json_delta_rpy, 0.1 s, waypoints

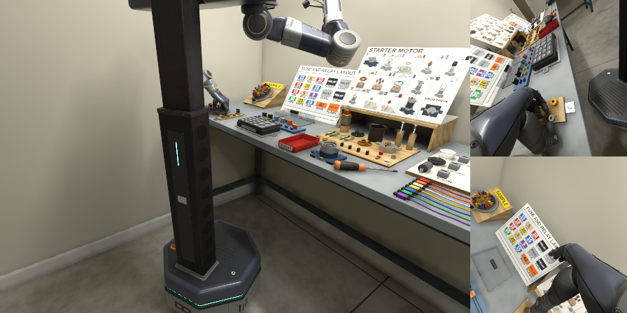R 462 -373 1237, 0 0 -100, 100 0 0, 96, tips 15 -12 123, 21 106 124, 4 106 125, -13 107 122, -28 104 102. L 377 155 876, 0 0 -100, 4 100 0, 11, tips 18 -29 106, 18 -65 108, 6 -44 74, -10 -40 66, -21 -39 60. Base. Camera -862 -655 1267, 79 46 -40, 50 -87 -1

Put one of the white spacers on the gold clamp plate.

{"right": {"position": {"x": 0.4, "y": 0.0, "z": -0.2}, "rotation": {"roll": -0.1, "pitch": -0.1, "yaw": 0.0}}, "left": {"position": {"x": -0.5, "y": 0.2, "z": -11.7}, "rotation": {"roll": 0.4, "pitch": -0.1, "yaw": 0.0}, "grip": 0.13, "thumb": {"thumb_x": 0.0, "thumb_y": 0.2, "thumb_z": 0.7}, "index": {"index_x": 0.0, "index_y": -0.5, "index_z": -0.6}, "middle": {"middle_x": 0.0, "middle_y": -0.3, "middle_z": -0.2}, "ring": {"ring_x": -0.1, "ring_y": 0.9, "ring_z": -0.5}, "little": {"little_x": 0.2, "little_y": 0.0, "little_z": 0.0}}, "base": {"forward": -0.2, "left": 0.2, "turn_left": 0.0}}
